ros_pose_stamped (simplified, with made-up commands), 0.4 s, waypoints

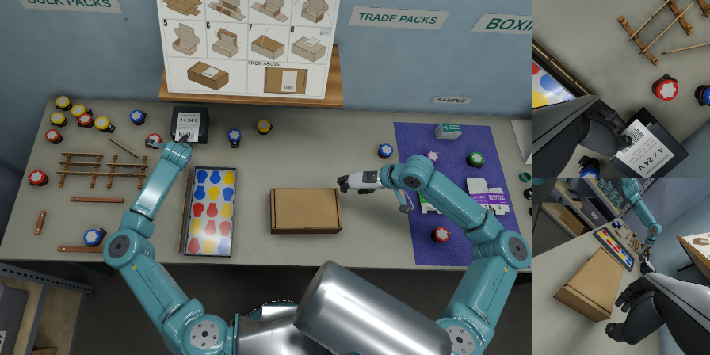R 502 -146 146, 13 -3 -99, 18 98 -1, 31, tips 15 24 124, 21 70 125, 4 70 125. L 698 385 76, 94 -1 -34, 34 -1 94, 0, tips 16 -41 124, 21 -53 124, 5 -53 125. Base. Camera 120 161 1095, 40 -4 -92, 1 -100 5
right_pose: {position: {x: 0.5016, y: -0.1456, z: 0.1458}, orientation: {x: 0.092, y: 0.994, z: -0.009, w: 0.064}}
right_gripper: {position: 0.0313}
right_thumb: {thumb_x: 0.0152, thumb_y: 0.0237, thumb_z: 0.1243}
right_index: {index_x: 0.0210, index_y: 0.0702, index_z: 0.1253}
right_middle: {middle_x: 0.0036, middle_y: 0.0699, middle_z: 0.1249}
left_pose: {position: {x: 0.6983, y: 0.3852, z: 0.0764}, orientation: {x: 0.581, y: 0.576, z: 0.406, w: 0.408}}
left_gripper: {position: 0.0000}
left_thumb: {thumb_x: 0.0156, thumb_y: -0.0406, thumb_z: 0.1236}
left_index: {index_x: 0.0214, index_y: -0.0528, index_z: 0.1243}
left_middle: {middle_x: 0.0046, middle_y: -0.0530, middle_z: 0.1247}
base: {forward: 0.0000, left: 0.0000, turn_left: 0.000}

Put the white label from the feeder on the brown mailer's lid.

right_pose: {position: {x: 0.5015, y: -0.1455, z: 0.1459}, orientation: {x: 0.092, y: 0.994, z: -0.009, w: 0.064}}
right_gripper: {position: 0.0311}
right_thumb: {thumb_x: 0.0146, thumb_y: 0.0237, thumb_z: 0.1243}
right_index: {index_x: 0.0209, index_y: 0.0703, index_z: 0.1253}
right_middle: {middle_x: 0.0041, middle_y: 0.0696, middle_z: 0.1249}
left_pose: {position: {x: 0.6970, y: 0.3857, z: 0.1008}, orientation: {x: 0.582, y: 0.576, z: 0.405, w: 0.407}}
left_thumb: {thumb_x: 0.0164, thumb_y: -0.0489, thumb_z: 0.1208}
left_index: {index_x: 0.0209, index_y: -0.0485, index_z: 0.1225}
left_middle: {middle_x: 0.0047, middle_y: -0.0513, middle_z: 0.1237}
base: {forward: 0.0000, left: 0.0001, turn_left: 0.000}
